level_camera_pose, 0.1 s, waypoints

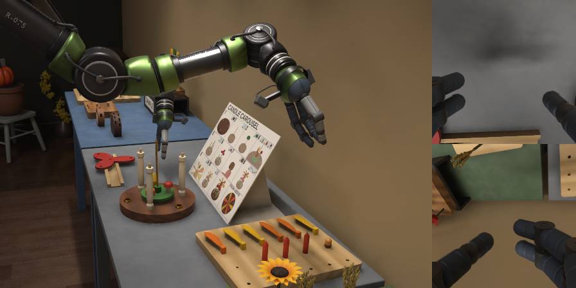R 215 298 954, 46 85 -24, -17 36 92, 19, tips 0 -19 146, 12 18 146, -12 18 147. L -172 590 1665, -6 100 -6, 19 -5 -98, 75, tips 0 47 145, 12 -46 147, -12 -45 147. Base. Camera 685, 1 32 95, 100 -3 0
R554575488546585476483536592019t500500500i500500500m500500500 L457648666494600494519495402075t500500500i500500500m500500500 B500500500

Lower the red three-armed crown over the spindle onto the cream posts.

R554575488546585476483535592019t500500501m500499500 L444651675500600497520497402076t500501500m500501500
